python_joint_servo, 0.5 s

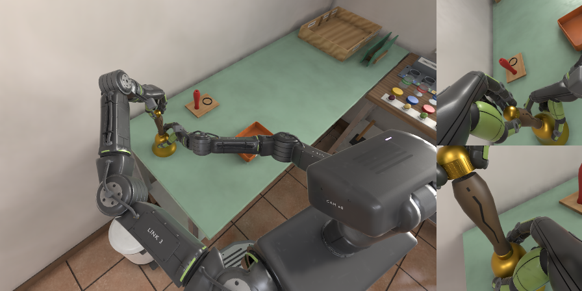R joints 62 1 -75 67 7 -52 128, 647 142 61, 39 70 -61, 88 -48 0, 54, tips 15 10 125, 24 76 125, 7 82 125, -10 43 56, -22 41 51. L joints 90 24 -65 49 97 -79 -40, 641 140 216, 1 -1 -100, -44 90 -1, 18, tips 15 -31 124, 21 -63 126, 4 -64 125, -13 -58 122, -28 -60 109. Torso joints 410. Base. Camera 56 287 855, 47 -34 -82, -51 -86 7
right.servo_j([1.082, 0.011, -1.312, 1.173, 0.127, -0.914, 2.240])
right.gripper.move(0.054)
right.move_thumb(0.015, 0.010, 0.125)
right.move_index(0.024, 0.076, 0.125)
right.move_middle(0.007, 0.082, 0.125)
right.move_ring(-0.010, 0.043, 0.056)
right.move_little(-0.022, 0.041, 0.051)
left.servo_j([1.563, 0.417, -1.130, 0.863, 1.689, -1.382, -0.691])
left.gripper.move(0.018)
left.move_thumb(0.015, -0.031, 0.124)
left.move_index(0.021, -0.063, 0.126)
left.move_middle(0.004, -0.064, 0.125)
left.move_ring(-0.013, -0.058, 0.122)
left.move_little(-0.028, -0.060, 0.109)
torso.move(0.410)
base.move(0.000, 0.000, 0.000)

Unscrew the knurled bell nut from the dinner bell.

right.servo_j([1.081, 0.011, -1.312, 1.170, 0.129, -0.913, 2.239])
right.gripper.move(0.039)
right.move_thumb(0.016, 0.031, 0.122)
right.move_index(0.023, 0.067, 0.123)
right.move_middle(0.006, 0.072, 0.124)
right.move_ring(-0.011, 0.042, 0.056)
right.move_little(-0.021, 0.041, 0.052)
left.servo_j([1.606, 0.531, -1.308, 1.296, 1.232, -1.261, 0.470])
left.gripper.move(0.002)
left.move_thumb(0.016, -0.046, 0.119)
left.move_index(0.020, -0.053, 0.123)
left.move_middle(0.004, -0.058, 0.123)
left.move_ring(-0.013, -0.057, 0.122)
left.move_little(-0.028, -0.059, 0.109)
